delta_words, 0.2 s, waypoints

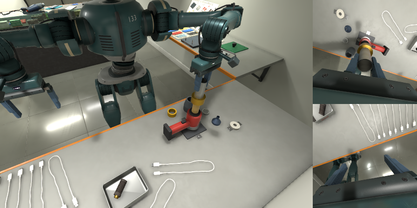R -405 374 369, 0 100 0, -93 0 -37, 110. L 172 371 489, 0 100 1, -80 0 -59, 36. Base. Camera 642, -1 69 72, 100 1 0

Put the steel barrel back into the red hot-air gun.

R right 0 L down 5 close 11 B500500500
